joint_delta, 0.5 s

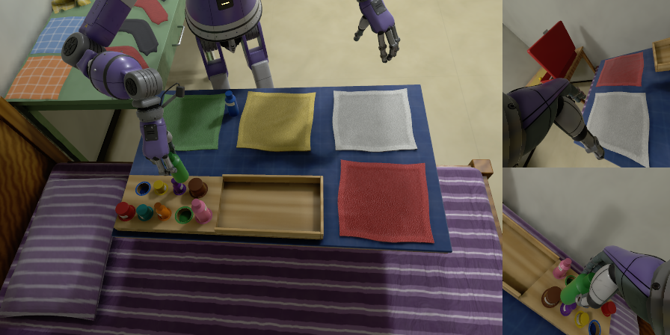R joints 59 55 -45 109 37 -79 55, 521 -279 203, -1 0 -100, 97 -25 -1, 36, tips 15 19 124, 24 71 125, 6 70 125, -10 43 56. L joints 5 51 21 138 39 -95 42, 362 359 243, 0 0 -100, -94 -34 0, 96, tips 15 12 123, 21 -106 124, 4 -106 125, -13 -107 122. Torso joints 497. Base. Camera 1094 -92 992, -52 2 -85, 25 96 -13

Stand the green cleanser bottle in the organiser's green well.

R569421480287495570416485t502519496i499490497m500492498r500500500 L499500500499499501500500 B500500500
